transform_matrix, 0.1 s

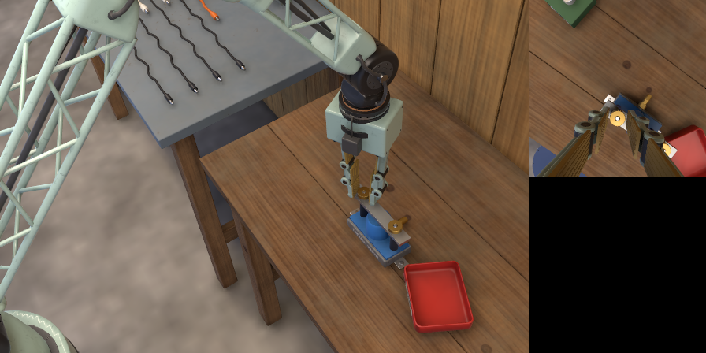R 790 1 121, 0 0 -100, 47 -88 0, 35. Camera 313 -652 1140, 24 60 -76, 86 -50 -12
matrix: 0.882 0.471 -0.001 0.790 0.471 -0.882 -0.001 0.001 -0.001 0.001 -1.000 0.121; gripper: 0.035

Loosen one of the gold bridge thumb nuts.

matrix: 0.879 0.477 -0.001 0.790 0.477 -0.879 -0.001 0.001 -0.001 0.001 -1.000 0.122; gripper: 0.018
